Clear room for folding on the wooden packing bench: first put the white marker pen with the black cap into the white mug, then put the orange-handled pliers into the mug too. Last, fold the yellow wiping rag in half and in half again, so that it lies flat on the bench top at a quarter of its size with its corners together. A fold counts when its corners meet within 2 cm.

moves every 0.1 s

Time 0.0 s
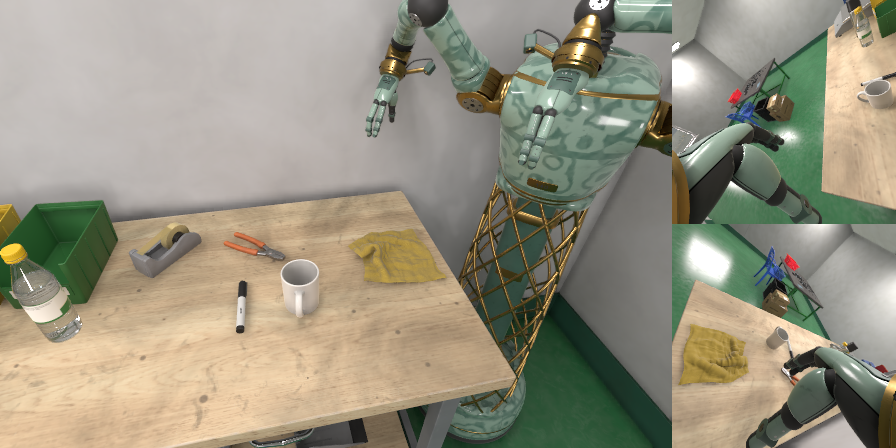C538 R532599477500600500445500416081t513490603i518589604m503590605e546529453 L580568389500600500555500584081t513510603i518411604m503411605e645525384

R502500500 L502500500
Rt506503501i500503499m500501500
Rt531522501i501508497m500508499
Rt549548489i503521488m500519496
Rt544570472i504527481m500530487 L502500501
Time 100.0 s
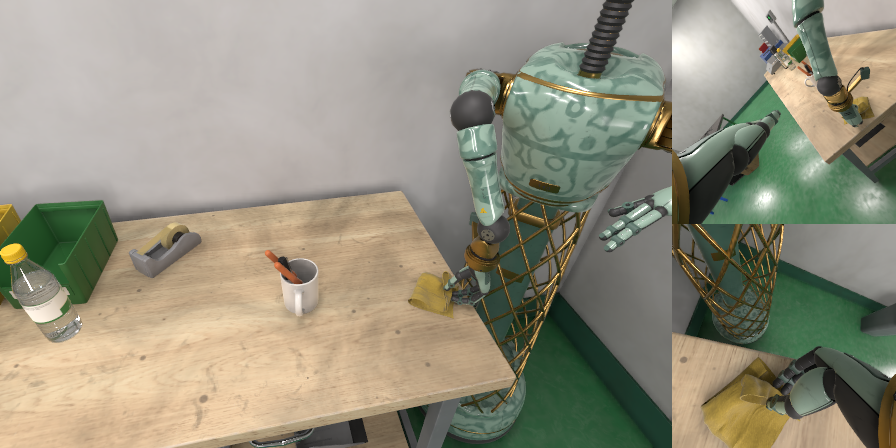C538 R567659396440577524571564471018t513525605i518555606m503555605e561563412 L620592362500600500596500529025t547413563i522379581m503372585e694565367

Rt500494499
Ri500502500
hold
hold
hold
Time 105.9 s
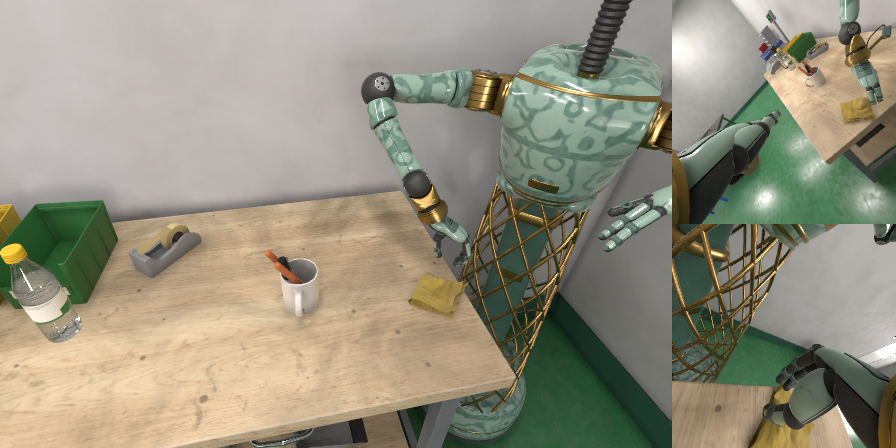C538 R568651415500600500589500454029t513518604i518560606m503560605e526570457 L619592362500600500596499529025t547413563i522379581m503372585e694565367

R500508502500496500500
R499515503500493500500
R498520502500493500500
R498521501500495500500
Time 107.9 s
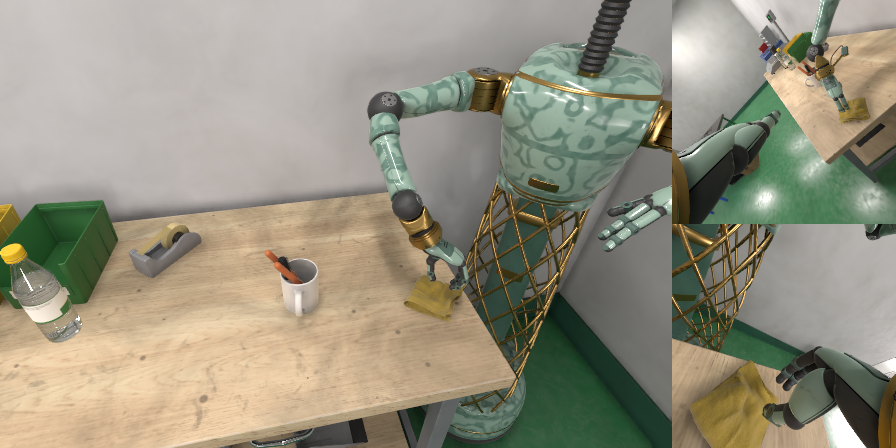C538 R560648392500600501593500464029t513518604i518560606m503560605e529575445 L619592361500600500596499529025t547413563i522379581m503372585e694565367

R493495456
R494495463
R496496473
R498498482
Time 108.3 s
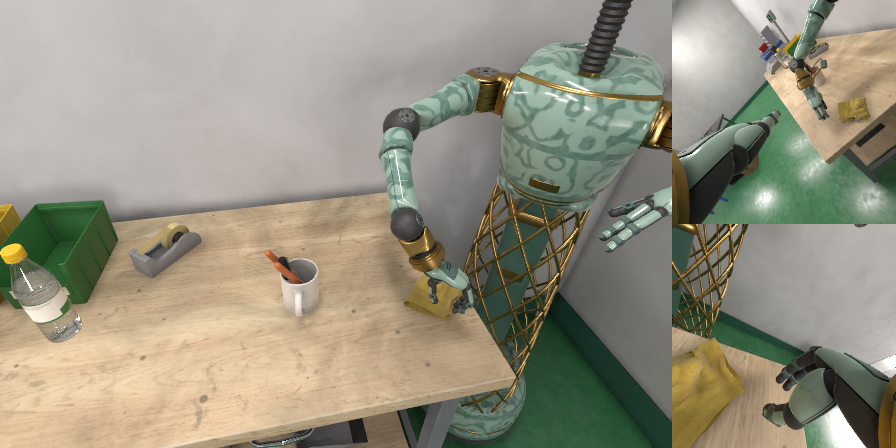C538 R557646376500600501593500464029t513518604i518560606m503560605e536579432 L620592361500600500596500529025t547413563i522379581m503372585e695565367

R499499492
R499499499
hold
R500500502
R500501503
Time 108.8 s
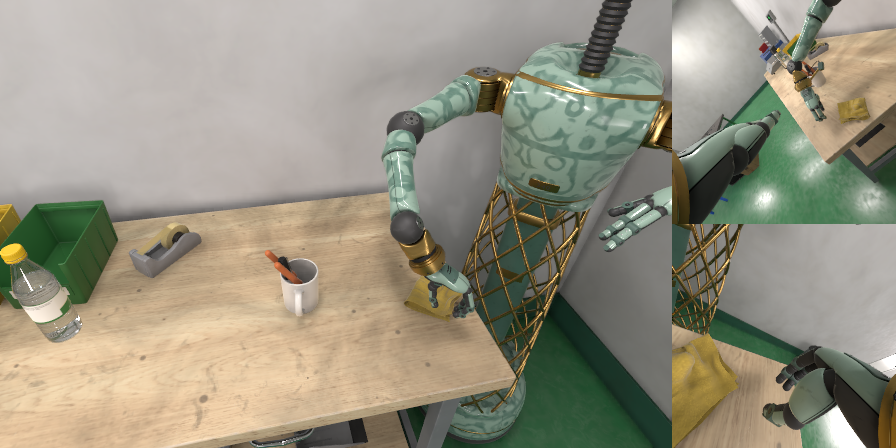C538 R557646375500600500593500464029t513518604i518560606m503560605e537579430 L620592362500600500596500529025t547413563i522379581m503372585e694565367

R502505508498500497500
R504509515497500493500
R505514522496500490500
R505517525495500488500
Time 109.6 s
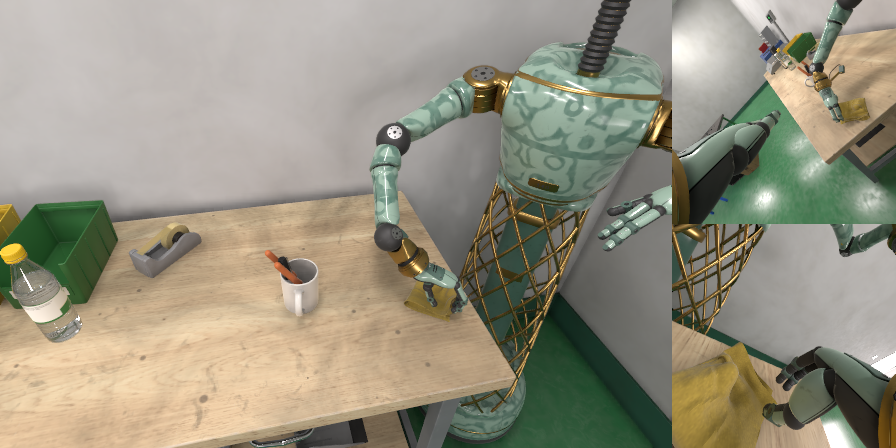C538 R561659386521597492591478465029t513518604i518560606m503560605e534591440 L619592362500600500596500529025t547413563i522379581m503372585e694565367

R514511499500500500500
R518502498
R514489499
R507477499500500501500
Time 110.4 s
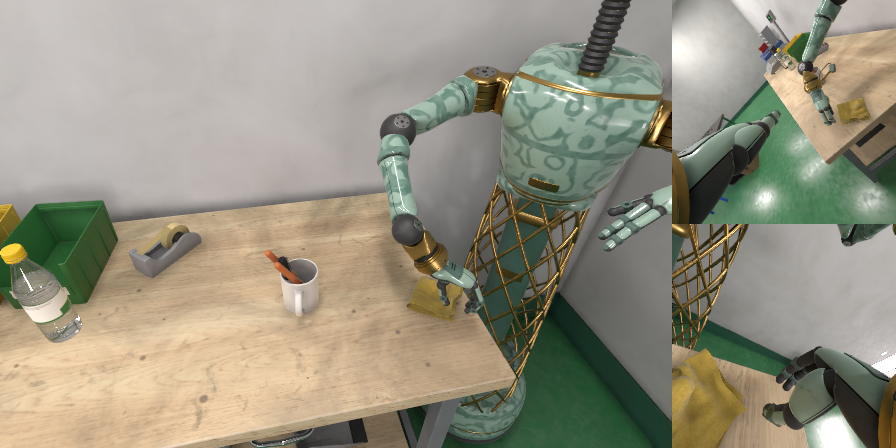C538 R563648378510599496593489464029t513518604i518560606m503560605e535582433 L619592362500600500596500529025t547413563i522379581m503372585e694565367

R488489479504500509500
R492492486502500507500
R496495494501500504500
hold
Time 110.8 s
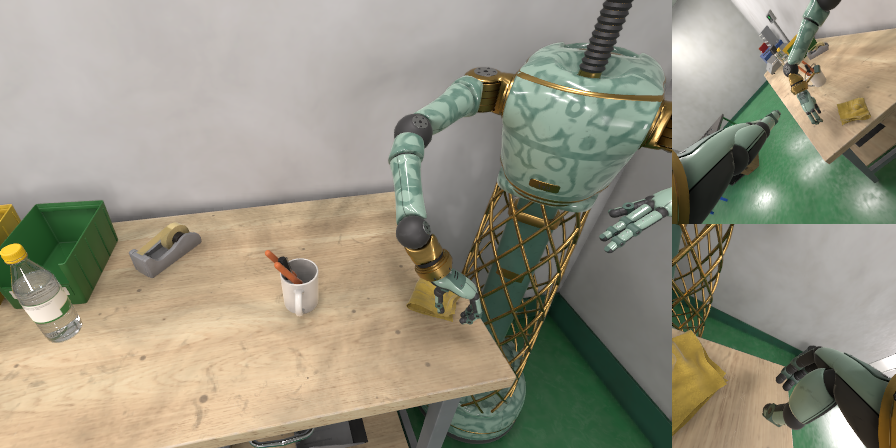C538 R559645370500600500593500464029t513518604i518560606m503560605e541579426 L620592361500600500596500529025t547413563i522379581m503372585e695565367

hold
hold
hold
hold
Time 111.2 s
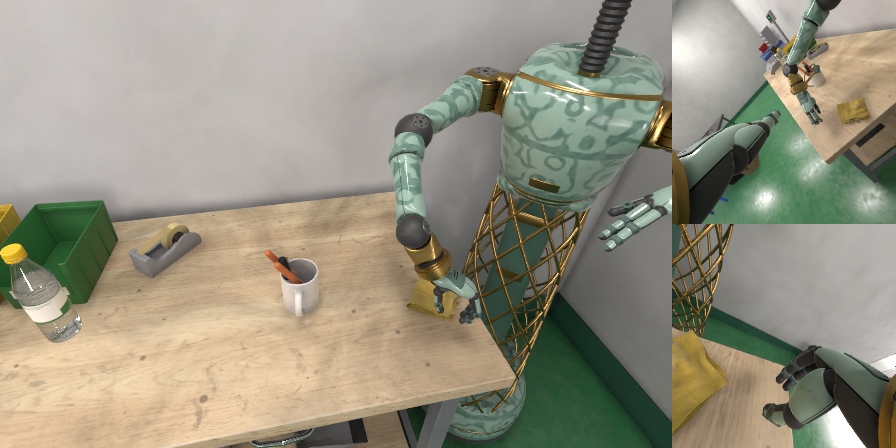C538 R559645370500600500593500464029t513518604i518560606m503560605e541579426 L619592362500600500596500529025t547413563i522379581m503372585e694565367

R501500503
hold
R500500503
R500500503
hold
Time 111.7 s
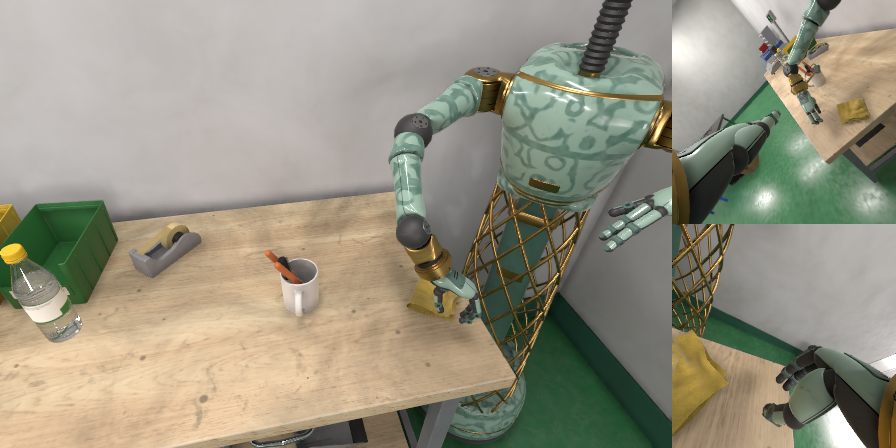C538 R559645371500600500593500464029t513518604i518560606m503560605e540579426 L620592362500600500596500529025t547413563i522379581m503372585e695565367

hold
R501502507501500503500
R501506513502501507500e496496503
R501509519504501510500e495493505
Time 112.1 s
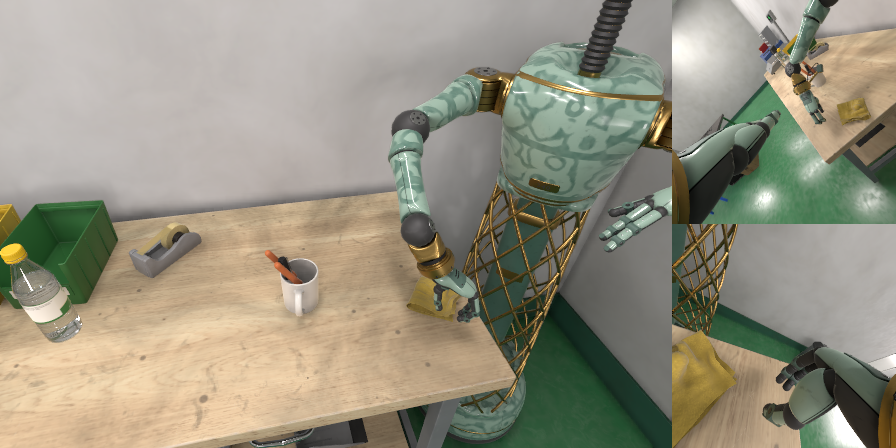C538 R559647374493600503593508463029t513518604i518560606m503560605e539578427 L620592361500600500596500529025t547413563i522379581m503372585e695565367

R502511524505501512500e496489503
R502512526505501514500e499486499
R502512525505502514500e502486495
R502512522505501512500
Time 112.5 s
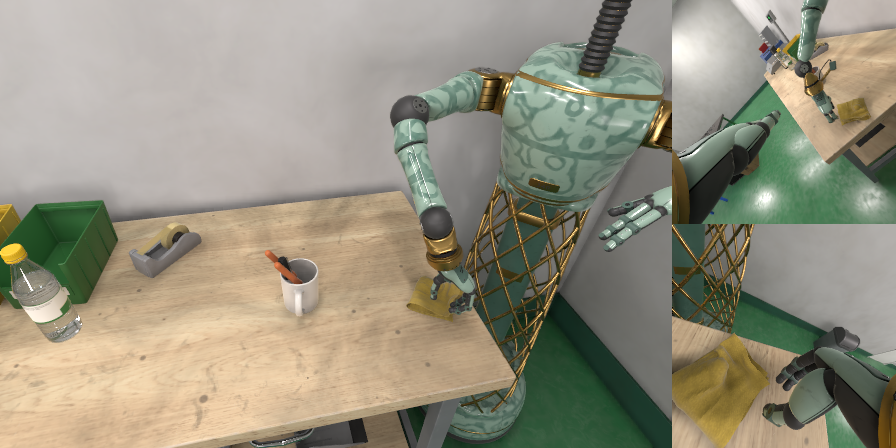C538 R559652384473596511588529463029t513518604i518560606m503560605e538571428 L620592362500600500596500529025t547413563i522379581m503372585e695565367

R501512517504501510500
R501514511503501506500
R502515506502500503500
R502513504
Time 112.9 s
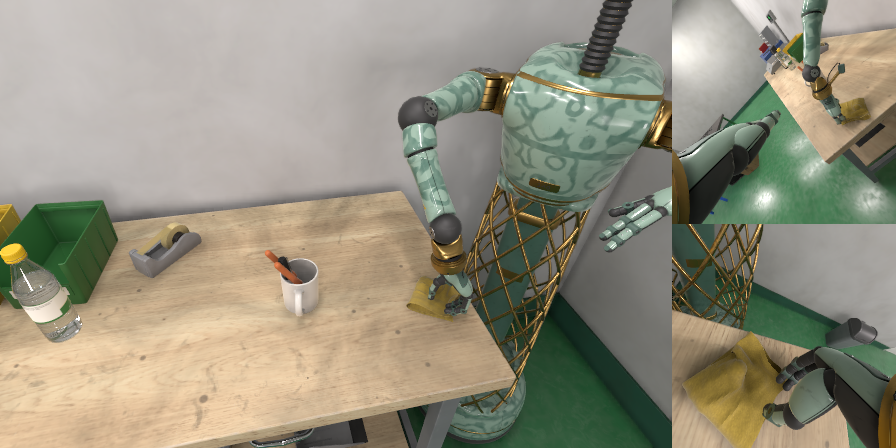C538 R559658388465593515585538464029t513518604i518560606m503560605e541570424 L620592361500600500596500529025t547413563i522379581m503372585e694565367

R502510502
R502508501
R502507501
R501504501
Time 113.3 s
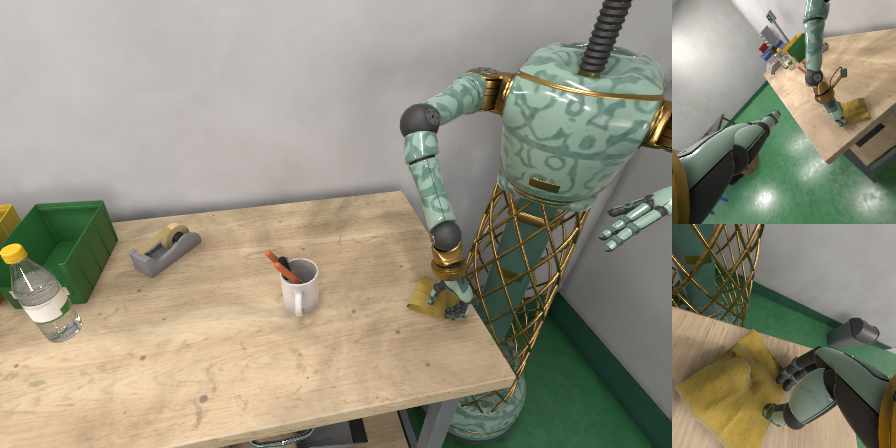C538 R560662388465593515585538464028t513518604i518558605m503559605e542573423 L620592362500600500596500529025t547413563i522379581m503372585e694565367

R501502502
Ri500503500
Rm500502500
R499500502
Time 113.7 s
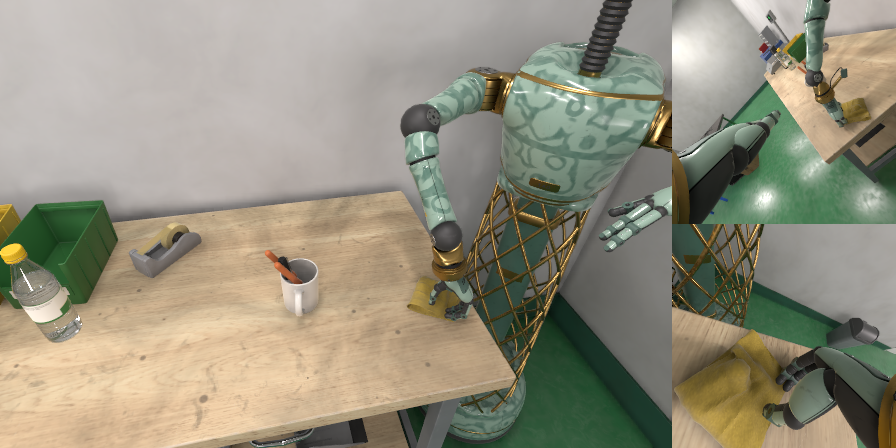C538 R560662388466593515585537464027t513518604i517558605m503559605e542573423 L620592362500600500596500529025t547413563i522379581m503372585e694565367

R499495502i500504501
R500489502i500504501m500502501
R500483501499500499500
R500481498499500498500i500499500m500499500
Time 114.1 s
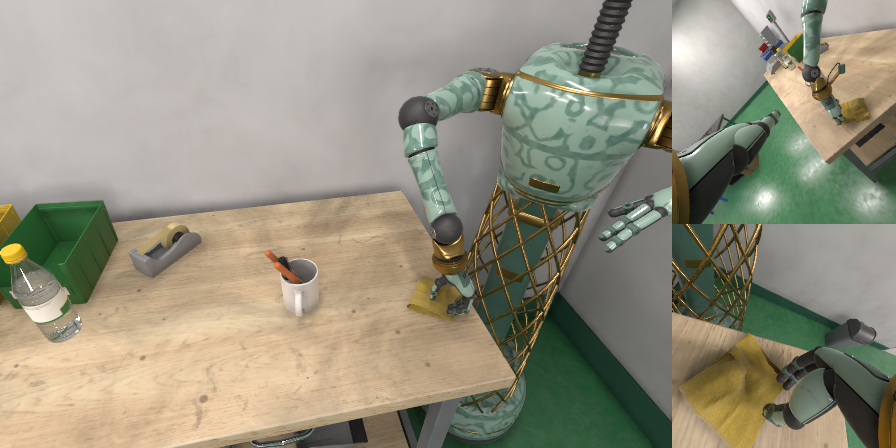C538 R560656387466593514586536463030t513518604i518562606m503561606e541570424 L620592361500600500596500529025t547413563i522379581m503372585e694565367

R499482491497500494500m500499500
R498483485496499489500
R497485481495498486500
R496486479494499485500
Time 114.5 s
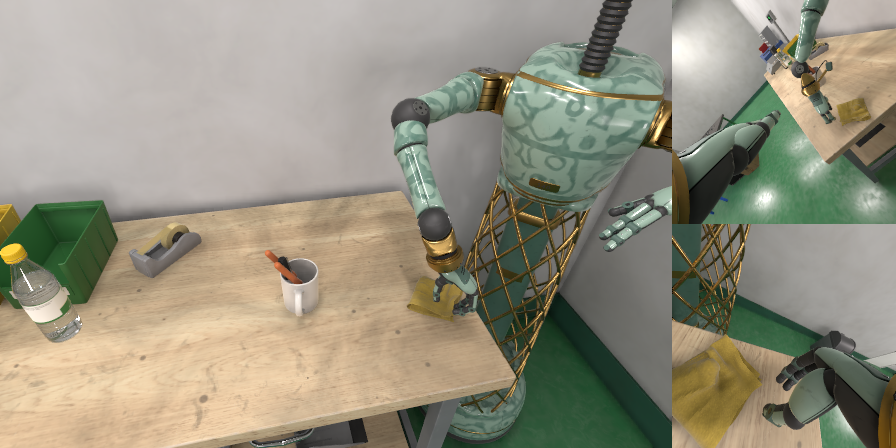C538 R560649379482598508591519463029t513518604i518560605m503560605e538572427 L620592362500600500596500529025t547413563i522379581m503372585e694565367

R496488480494499486500
R498490483495499489500
R499493488496499492500
R500495492497499494500
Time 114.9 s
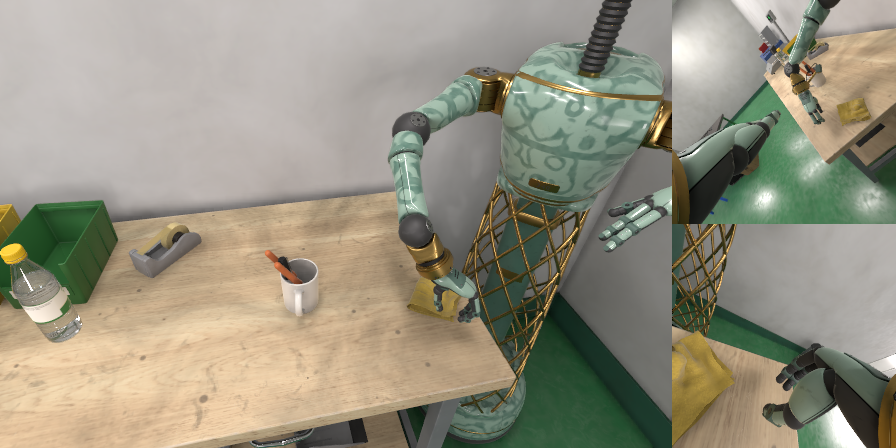C538 R559646371498600501593502464029t513518604i518560605m503560605e540578427 L620592361500600500596500529025t547413563i522379581m503372585e695565367

R500497497498500497500
hold
hold
hold
hold
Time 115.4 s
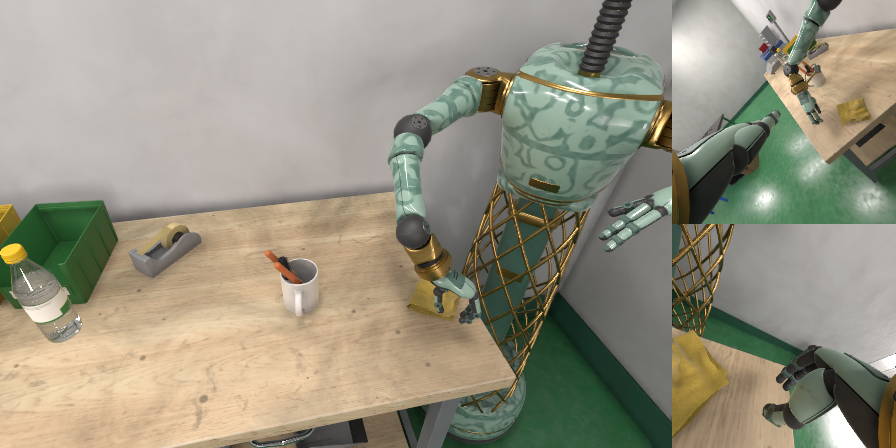C538 R559645371500600500593500464029t513518604i518560605m503560605e540579426 L620592362500600500596500529025t547413563i522379581m503372585e695565367

R498502510498500497500
R494505518497501494500
R490508527496501491500
R488511532495501488500
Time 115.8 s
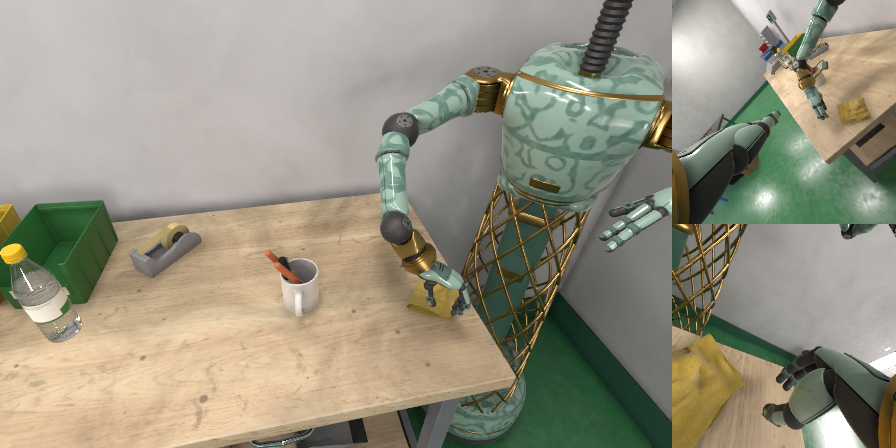C538 R556648378510599495592488463029t513518604i518560605m503560605e535582433 L620592361500600500596500529025t547413563i522379581m503372585e694565367

R487512534495502487500
R488512533496502488500
R492513526497501491500
R495515518497500493500
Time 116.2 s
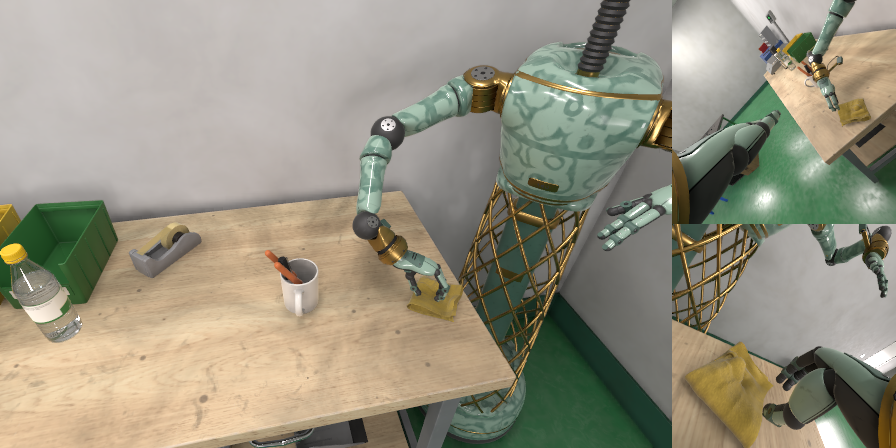C538 R552654390526596488588471462029t513518604i518560605m503560605e531588445 L619592362500600500596500529025t547413563i522379581m503372585e695565367

R499515509
R502514502500500499500
R503512500
R504508499
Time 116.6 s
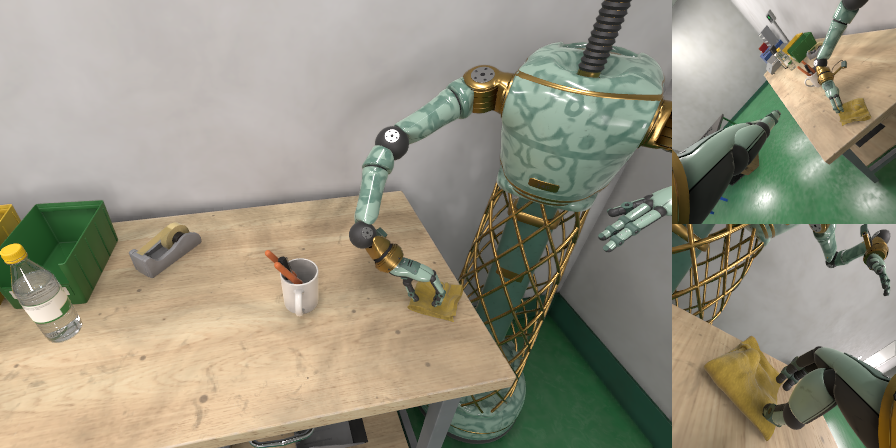C538 R552660391529595488587469462029t513518604i518560605m503560605e534594444 L619592362500600500596499529025t547413563i522379581m503372585e694565367

R506504499
R507502498
hold
hold
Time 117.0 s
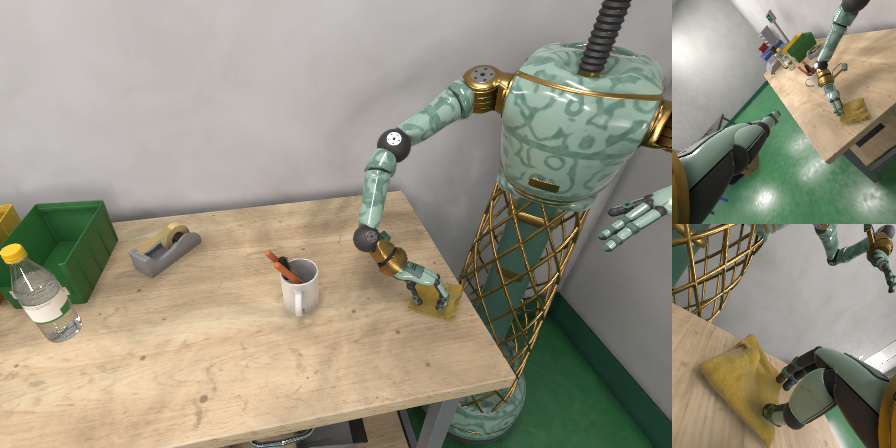C538 R554661390528595488587469462029t513518604i518560605m503560605e535595442 L619592362500600500596500529025t547413563i522379581m503372585e694565367

hold
hold
R501499501
R501498501
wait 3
R504501500
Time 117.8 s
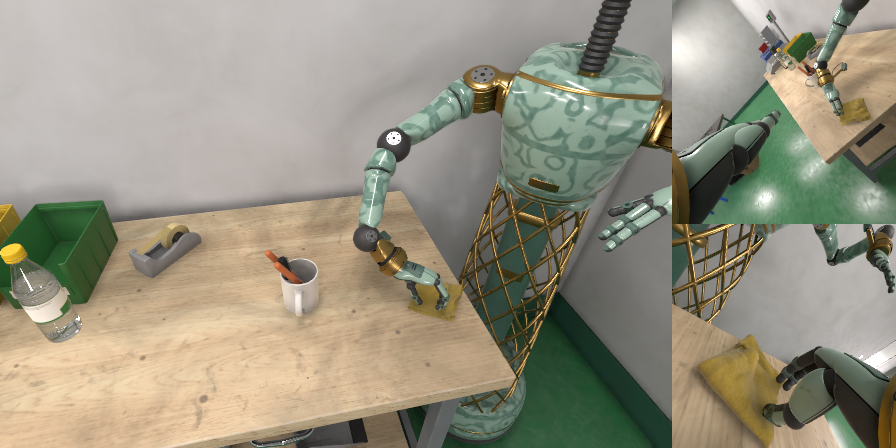C538 R554660390528595488587469462029t513518604i518560605m503560605e535594442 L619592362500600500596500529025t547413563i522379581m503372585e694565367

R507502498
R508501497
R508499497
R507493498
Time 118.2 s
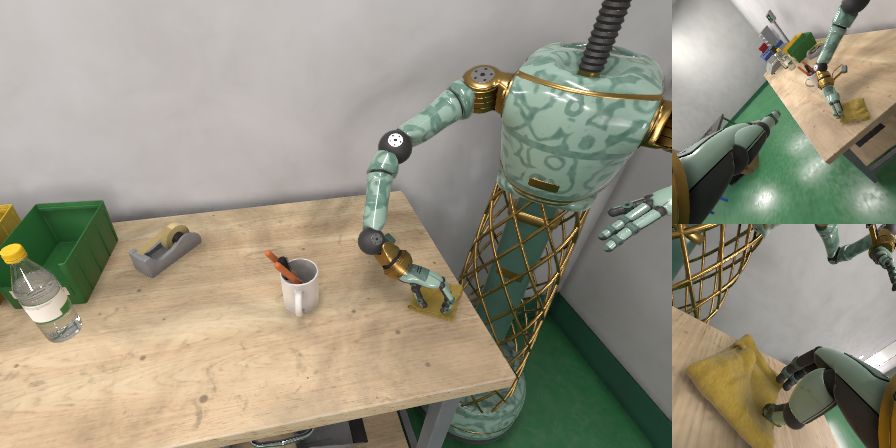C538 R557661388528595488587469462029t513518604i518560605m503560605e535595441 L619592362500600500596500529025t547413563i522379581m503372585e694565367

R505487498
R503481497500500502500
R502477493501500504500e495486498
R503478483504499509500e501484486
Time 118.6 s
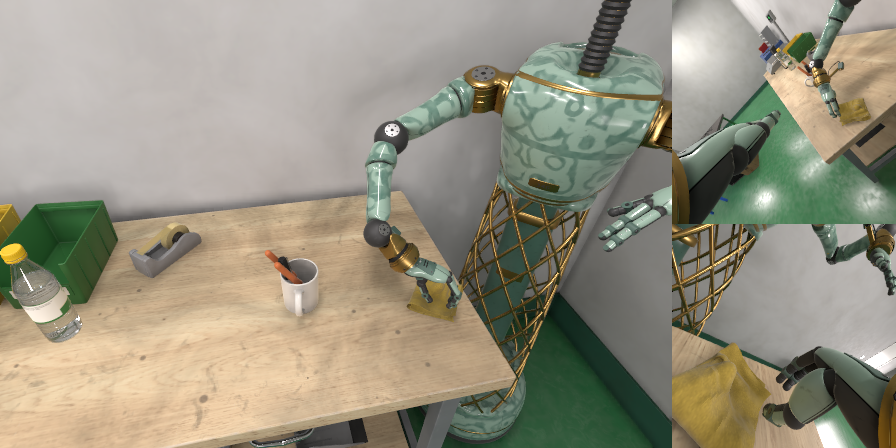C538 R558653386525596489588472462029t513518604i518560605m503560605e533589442 L619592362500600500596500529025t547413563i522379581m503372585e694565367

R504482475506498513500
R505485473506498514500
R504487475505499513500
R503490481503499510500
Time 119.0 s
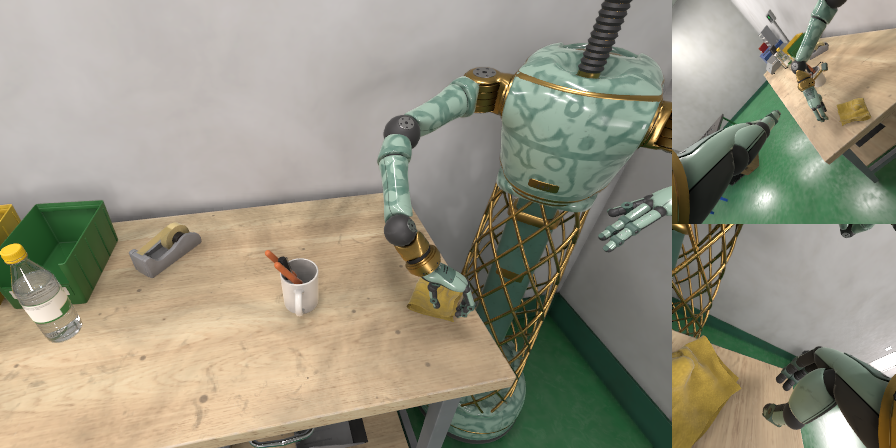C538 R559647374506600498593494463029t513518604i518560605m503560605e537581430 L619592361500600500596499529025t547413563i522379581m503372585e694565367

R502493488502499507500
R501496496
R500498501
hold
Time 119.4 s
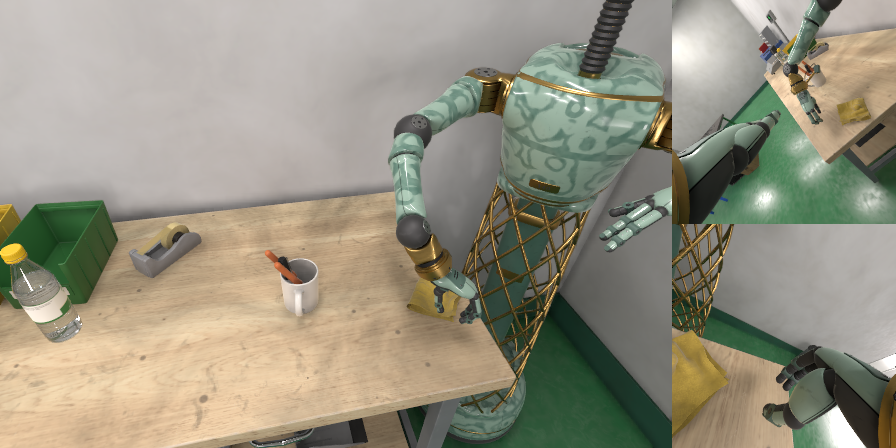C538 R559645370500600500593500464029t513518604i518560605m503560605e540580426 L620592362500600500596500529025t547413563i522379581m503372585e694565367

hold
hold
hold
R497491507500502500500t500491501i500509500m500509500
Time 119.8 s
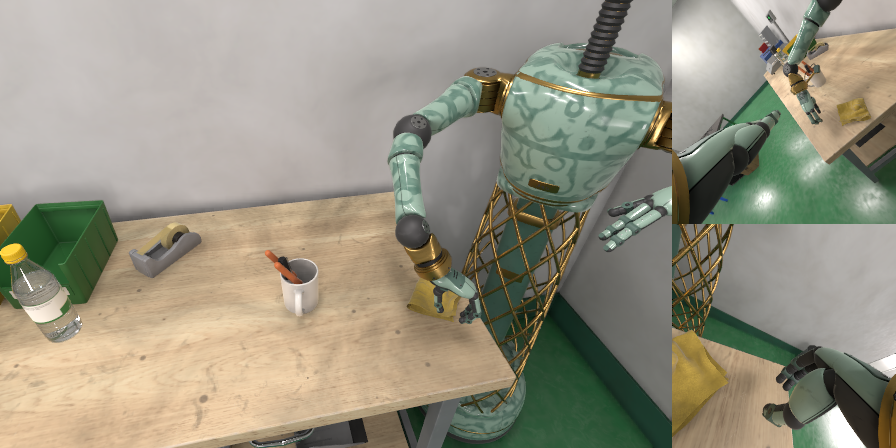C538 R559645370500600500593500464029t513518604i518560605m503560605e540580426 L620592362500600500596500529025t547413563i522379581m503372585e694565367

R492480513500505500500t500483501i500517500m500517500
R486470519500508500500t500483500i500517500m500517500
R483462523500510500500
R482459524500510500500
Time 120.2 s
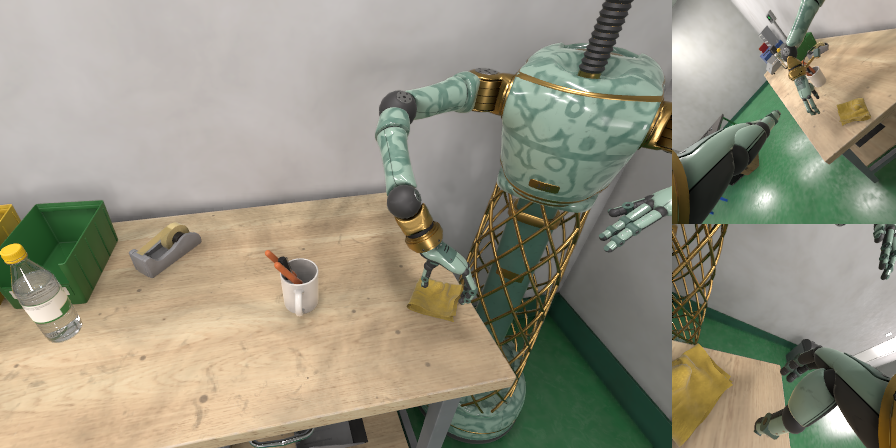C538 R553633377500600500589500454062t513502605i518577606m503577606e532569437 L619592362500600500596500529025t547413563i522379581m503372585e694565367

R482459523500510500500
R483462521500510500500
R485466519501509500500
R489474515501506500500
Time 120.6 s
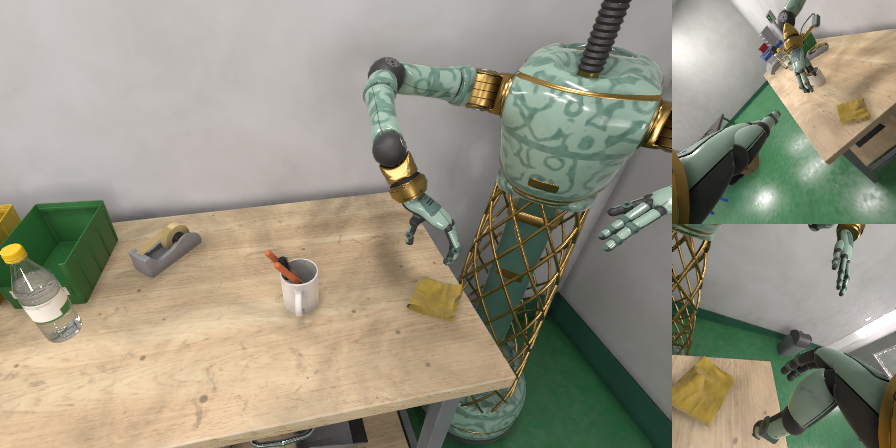C538 R546616386499600499581500441065t513501604i518578606m503578606e528559450 L619592362500600500596500529025t547413563i522379581m503372585e694565367

R492483510500504500500
R496491505
hold
hold
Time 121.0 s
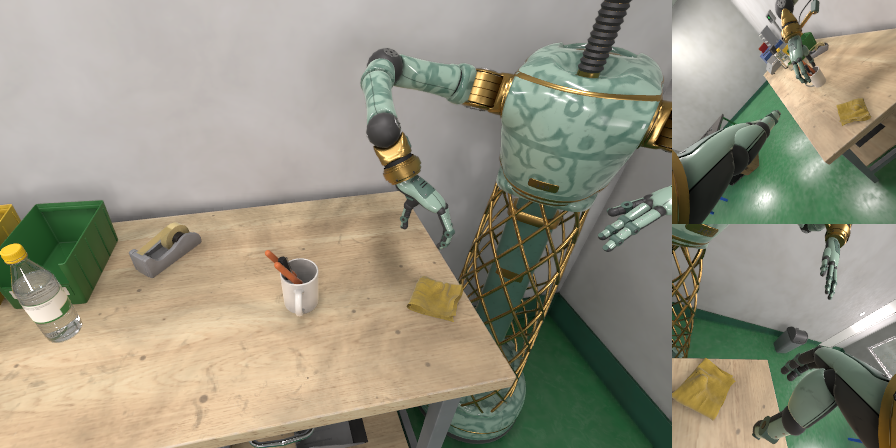C538 R543611388500600499579500438065t513501604i518578606m503578606e528557454 L619592362500600500596499529025t547413563i522379581m503372585e694565367

hold
hold
R501500502
hold
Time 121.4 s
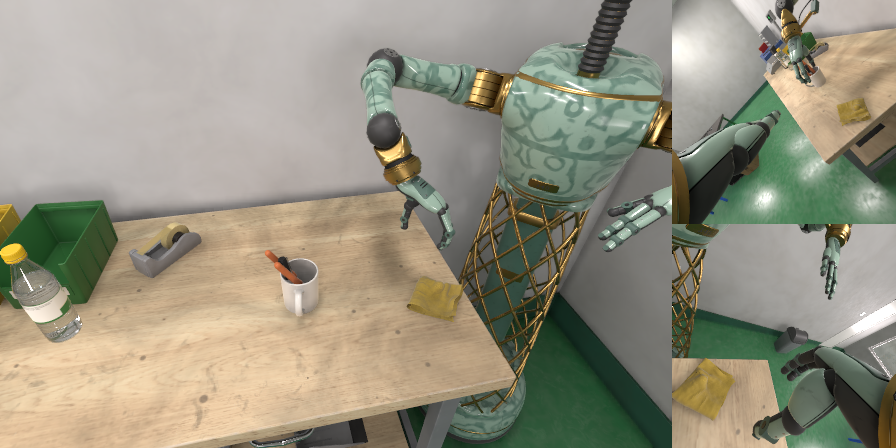C538 R543611388500600500579500438065t513501604i518578606m503578606e528557454 L619592362500600500596500529025t547413563i522379581m503372585e694565367

R501500502
hold
hold
hold
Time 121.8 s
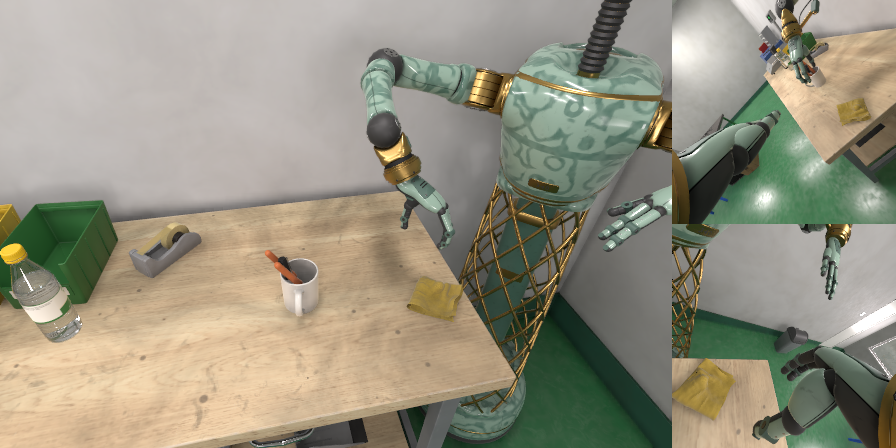C538 R543611388500600500579500438065t513501604i518578606m503578606e528557454 L619592362500600500596500529025t547413563i522379581m503372585e694565367

done
